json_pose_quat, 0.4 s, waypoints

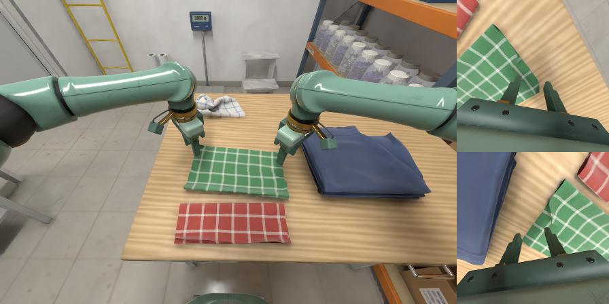R 512 -173 856, 0 1 -100, -64 77 0, 46. L 550 114 854, -1 0 -100, 81 59 -1, 46. Base. Head 0 50. Camera 194 0 1251, 64 0 -77, 0 -100 0
{"right": {"position": [0.512, -0.173, 0.856], "rotation": [0.002, -0.343, 0.939, 0.002], "gripper": 0.046}, "left": {"position": [0.550, 0.114, 0.854], "rotation": [0.005, -0.451, -0.892, 0.002], "gripper": 0.046}, "base": [0.000, 0.000, 0.000], "head": [0.001, 0.872]}

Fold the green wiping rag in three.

{"right": {"position": [0.554, -0.170, 0.860], "rotation": [0.003, -0.323, 0.946, 0.002]}, "left": {"position": [0.590, 0.100, 0.859], "rotation": [0.004, -0.436, -0.900, 0.003]}, "base": [0.000, 0.001, 0.000]}
